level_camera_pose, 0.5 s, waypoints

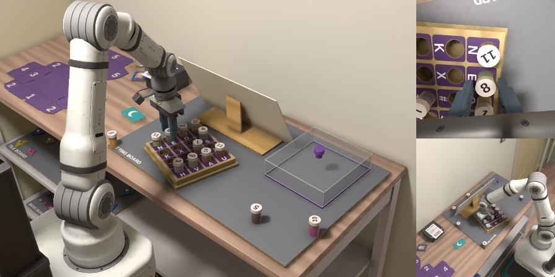R -167 922 1344, 0 100 -1, -61 0 79, 36. Base. Camera 996, -3 58 81, 100 5 0
R458731586500600499439500579036 B500500500

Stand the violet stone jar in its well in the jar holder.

R468693600500600500448500585036
